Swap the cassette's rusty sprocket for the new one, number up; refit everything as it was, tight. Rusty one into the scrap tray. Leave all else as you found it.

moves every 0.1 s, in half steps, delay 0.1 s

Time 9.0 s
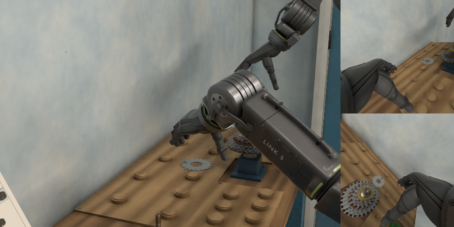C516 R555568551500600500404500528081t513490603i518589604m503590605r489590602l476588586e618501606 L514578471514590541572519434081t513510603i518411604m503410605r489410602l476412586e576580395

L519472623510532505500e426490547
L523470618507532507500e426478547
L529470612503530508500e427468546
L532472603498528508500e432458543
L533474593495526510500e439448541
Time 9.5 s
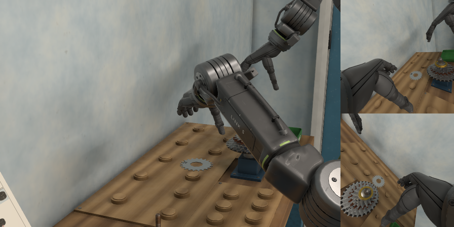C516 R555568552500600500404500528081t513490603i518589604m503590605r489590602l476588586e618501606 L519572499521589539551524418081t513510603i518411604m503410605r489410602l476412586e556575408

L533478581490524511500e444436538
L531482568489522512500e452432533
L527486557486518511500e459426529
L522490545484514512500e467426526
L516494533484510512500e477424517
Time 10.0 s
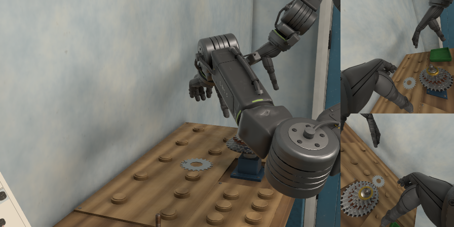C516 R555568552500600500404500528081t513490603i518589604m503590605r489590602l476588586e618501606 L525569514519594527535519408081t513510603i518411604m503410605r489410602l476412586e545560415

L511496521483508513500e483422513
Re498502501 L505498511483504513500e490424511
L498498504483500513500e497426507
L493498497484498512500e502430506
L489496490484496512500e505436504
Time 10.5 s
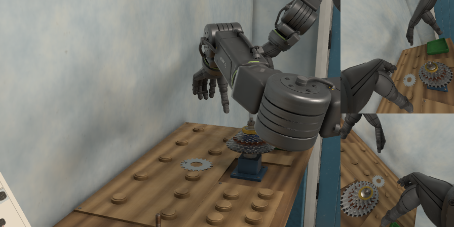C516 R555568552500600500404500528081t513490603i518589604m503590605r489590602l476588586e618501606 L525569516511598514531510405081t513510603i518411604m503410605r489410602l476412586e543546417

L489496486485496510500e507446500
L487496483486494509500e508452502
L487496483488494508500e511456498
L487494483491494508500e512458497
L488494484493494507500e512464497
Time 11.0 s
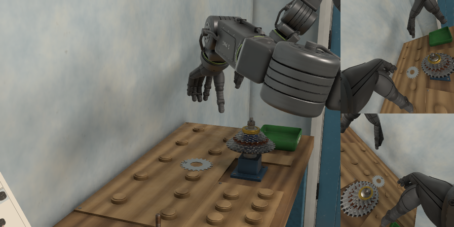C516 R555568552500600500404500528081t513490603i518589604m503590605r489590602l476588586e618501606 L522569513504600504534503406081t513510603i518411604m503410605r489410602l476412586e545534417

L490496485494494506500e511472498
L492496488495494503500e507480500
L496496490495496503500e504486500
hold
hold
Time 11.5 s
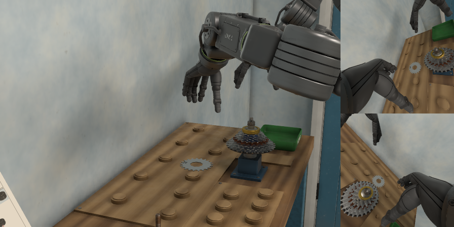C516 R555568552500600500404500528081t513490603i518589604m503590605r489590602l476588586e618501606 L519568510500600500538500407081t513510603i518411604m503410605r489410602l476412586e548528416

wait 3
L503498501
hold
L506498501
hold
L503498501
hold
hold
L503498501
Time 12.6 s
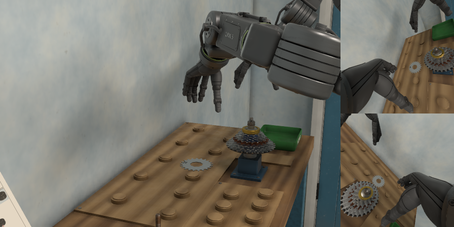C516 R555568552500600500404500528081t513490603i518589604m503590605r489590602l476588586e618501606 L519568509500600500538500407081t513510603i518411604m503410605r489410602l476412586e548528416

Ri501500500r500494501l500499500
Rm501500500r500472499l501485506
Ri502500500r501448478l504459500
Rm502500500r502455460l506448478
Rr501476458l504465462
Rr500495476l501488469
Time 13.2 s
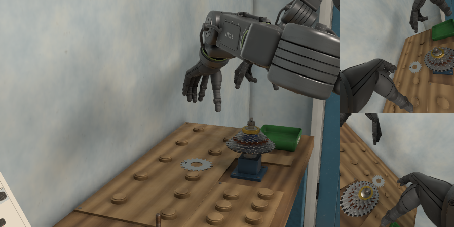C516 R555568552500600500404500528081t513490603i520589604m505590605r491538581l481545584e618501606 L519568510500600500538500407081t513510603i518411604m503410605r489410602l476412586e548528416

Rr501500491l500500485
Rl500500495
Rr500500499l501500497
Rr500500499l501500498 Li499500500m500510501r500506501l500501500
Li497500500m500537490r500528499l501515506
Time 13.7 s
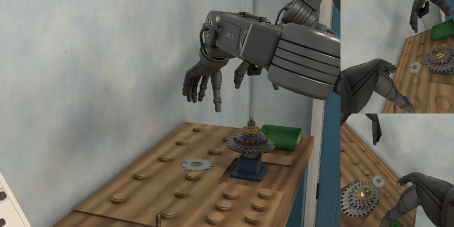C516 R555568552500600500404500528081t513489603i520589604m506590605r492534556l482533551e618501606 L519568510500600500538500407081t513510603i518411604m503411605r489410602l476412586e548528416

Rl500500499 Li496500500m501549469r501552479l504541500
Li496500500m502536462r502546457l506552478
Lm501515472r500525460l504535462
Lr501504476l501512467
Lm500501494l500501486
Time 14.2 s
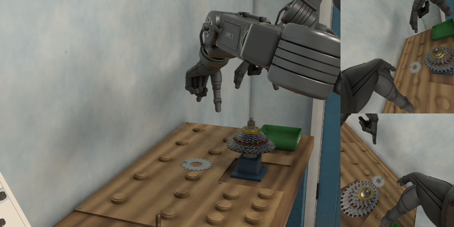C516 R555568552500600500404500528081t513489603i520589604m506590605r492534555l482533550e618501606 L519568510500600500538500407060t513510603i513412604m505463567r491467561l482468560e548528416

hold
Rt500505501i500492501m500495500 L503502505500502500500t500495501i500505501r500500498l501500497
Rt500510501i500487501m500489500 L500510514500504500500t500491500i500510496
Rt500511501i500487500m500488500 L496522531500510500500t500489496i500512491
R504500502t500512500i500490500m500488500 L490538551500516500500t500488489i500509488
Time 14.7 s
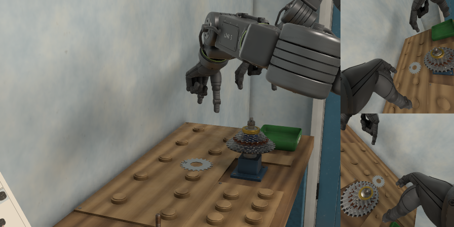C516 R555568552500600500404500528071t513497604i520578605m505582605r492534555l482533550e618501606 L519569511500600500536500407048t513503604i512422605m505463563r492466555l482468550e547528417

Rt500505500i500495500m500495500 L487550572501520502500t500489488i501509490
Rt500505500i500497500m500495500 L484558583501524502500t500489491i500506495
Rt500505500i500498500m500498500 L485562588501526502500t500496495i500503497e458520586
Rt500517499i500492500m500492499r500500498l500500498 L485564588501526502500t500497498i500502499e461526588
Rt500501500i500499500m500499500r499500500l501500500 L488566581501522502500t500498499e467532585
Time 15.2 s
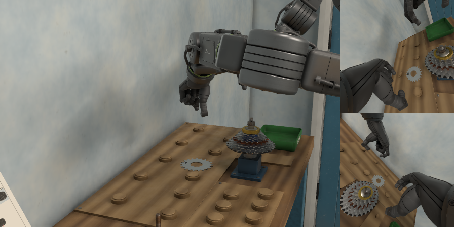C516 R555568552500600500404500528051t513508605i520570605m505572605r492534555l482533550e618501606 L515581527500600499520499402027t513488591i513433592m505463563r492466555l482468550e539530431

R503498501t500497500i500502500m500500501r500500501l500500501 L492570569503518501500t500493499i501506499m500500498r500500499l500499499e473536574
Rm500502500r500500501l500500501 L500572552503512501500t500498500i500501500m500500499r500500501l500499500
L507576533501508502500t501494499i501507498m500500498r500500499l500500499
R504498500 L511576521t501502501i500498501m500500501r500500501l500500501
L514574515t500502501
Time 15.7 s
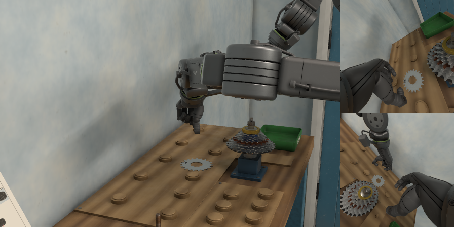C516 R555568552500600500404500528050t513508605i520570605m505571605r492534556l482533550e618501606 L514599541500600499508499400019t514482590i514439590m505463561r492467555l482467550e533539447

L515564512
R503500501 L513546509
L508530505t500501500
hold
hold
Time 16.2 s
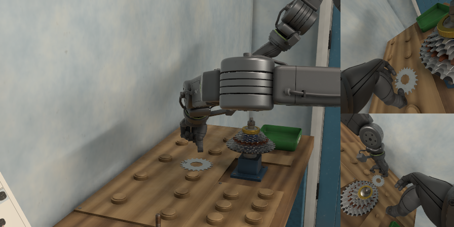C516 R555568552500600500404500528050t513508605i520570605m505571605r492534556l482533550e618501606 L516609542500600499508499400024t513485591i514435592m505463562r492467556l482467550e532544450

hold
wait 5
L503510501503496501500
L504522500503490501500e499504506
L506538501506484501500e499506506
L508548502506482501500e499506510
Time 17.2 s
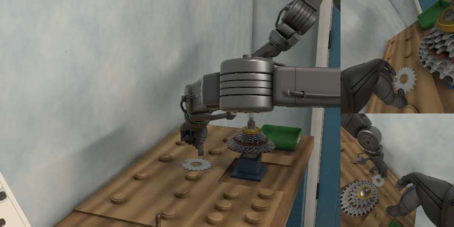C516 R555568552500600500404500528050t513508605i520570605m505571605r492534556l482533550e618501606 L516612543500600501512501401024t513486591i514435592m505463563r492467556l482467550e532544450

R503500498 L508548502507484500500
L506542501504488500500
L504530500503494501500
L503524498
L503518498
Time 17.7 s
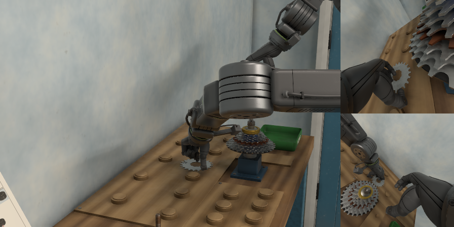C516 R555568552500600500404500528050t513508605i520570605m505571605r492534556l482533550e619502606 L517621543499600504521504402024t513486591i514435592m505463563r492467556l482467550e532547451

L503512501
hold
hold
L502500499
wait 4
L502500499
L501502497
hold
hold
L502500499t499501500
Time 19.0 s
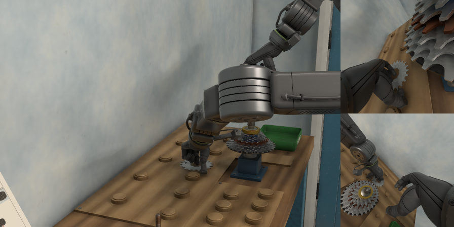C516 R555568552500600500404500528050t513508605i520570605m505571605r492534556l482533550e619502606 L517623543499600504521504402023t514485590i514435592m505463563r492467556l482467550e532549452

hold
Lt500498500i500503499
Lt500496501i500505500
R502498499 Li500505500
Lt500497500i500505500
Li501505500
Lt501497500i501505500
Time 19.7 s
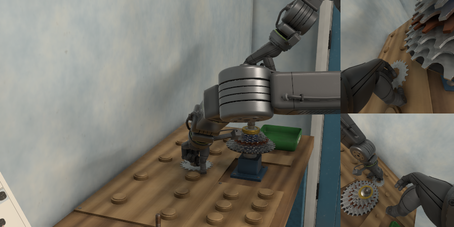C516 R555568552500600500404500528050t513508605i520570605m505571605r492534556l482533550e619502606 L517623543499600504521504402017t513482590i514442592m505463562r492467556l482467550e532549451

Lt501497500i501505500
Lt501497500i501505500
Lt500498499i500503498m500500499r500500499l500500499
Lt500495498i501506496m500500497r500500498l500500498
Lt500492497i501509495r500500497l501500498
Lm500500497l501500498
Lm500500497r500500498l501500498
